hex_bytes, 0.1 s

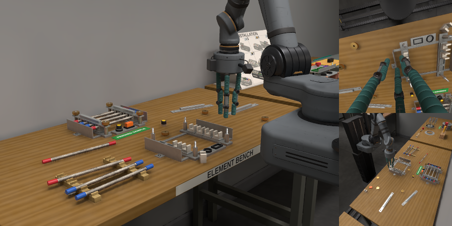R 188 390 1301, -1 100 0, -23 -1 -97, 35. Base. Camera 487, 0 29 96, 100 1 0

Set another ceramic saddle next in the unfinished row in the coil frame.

8E97017FE7F77FA7F5B99800800800
